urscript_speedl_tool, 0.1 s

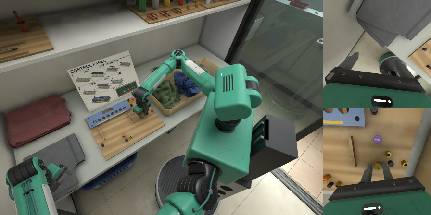R -74 871 612, 0 100 0, 66 0 75, 30. L -379 732 139, -1 100 0, 41 0 91, 110. Base. Camera 1752, 5 78 62, 100 -6 0

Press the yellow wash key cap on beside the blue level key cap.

speedl(in_tool([-0.001, -0.005, 0.017, 0.00, 0.00, 0.00]), a=5) # right
rq_move(185) # right
speedl(in_tool([0.000, 0.000, 0.000, 0.00, 0.00, 0.00]), a=5) # left
rq_move(0) # left
set_base([0.000, 0.000, 0.00])
